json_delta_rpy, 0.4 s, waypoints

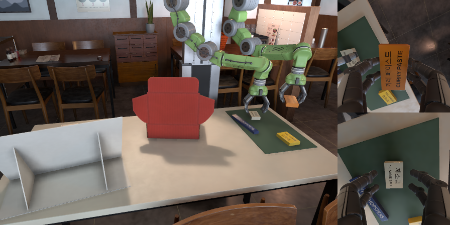R 377 207 45, 0 0 -100, 16 99 0, 71, tips 19 -43 147, 18 44 146, -18 43 147, -18 -44 147. L 427 374 115, -1 0 -100, 38 92 0, 55, tips 18 35 146, 18 -36 146, -18 -36 146, -18 36 146. Base. Camera 1530 -405 622, -89 10 -44, 11 99 -1

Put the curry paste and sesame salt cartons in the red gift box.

{"right": {"position": {"x": 0.0, "y": -0.5, "z": -29.0}, "rotation": {"roll": 0.2, "pitch": -0.1, "yaw": 0.0}, "grip": 0.56, "thumb": {"thumb_x": 0.0, "thumb_y": 0.2, "thumb_z": 0.0}, "index": {"index_x": 0.0, "index_y": -0.6, "index_z": 0.3}, "middle": {"middle_x": 0.0, "middle_y": 0.3, "middle_z": 0.0}, "ring": {"ring_x": 0.0, "ring_y": -0.1, "ring_z": -0.1}}, "left": {"position": {"x": 0.2, "y": -0.3, "z": 0.5}, "grip": 0.32, "thumb": {"thumb_x": 0.0, "thumb_y": -4.3, "thumb_z": -0.6}, "index": {"index_x": 0.0, "index_y": 5.1, "index_z": -0.8}, "middle": {"middle_x": 0.0, "middle_y": 5.1, "middle_z": -0.8}, "ring": {"ring_x": 0.0, "ring_y": -5.3, "ring_z": -0.7}}}
